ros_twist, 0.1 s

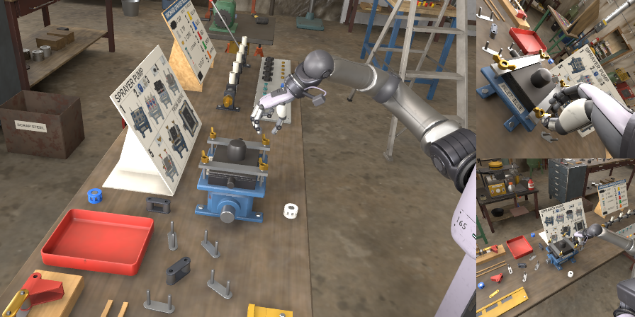R 485 -346 188, 2 -1 -100, 98 -21 2, 24, tips 13 22 104, 20 59 105, 5 58 105, -8 34 55. Base. Camera 805 552 677, -23 -82 -52, -97 22 8

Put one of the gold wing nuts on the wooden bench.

twist: {linear: {x: 0.009, y: 0.000, z: -0.069}, angular: {x: 0.00, y: 0.00, z: 0.00}}
gripper: {position: 0.027}
thumb: {thumb_x: 0.000, thumb_y: 0.000, thumb_z: 0.000}
index: {index_x: 0.000, index_y: 0.000, index_z: 0.000}
middle: {middle_x: 0.000, middle_y: 0.000, middle_z: 0.000}
ring: {ring_x: 0.000, ring_y: 0.000, ring_z: 0.000}
cmd_vel: {linear: {x: 0.000, y: 0.000}, angular: {z: 0.00}}
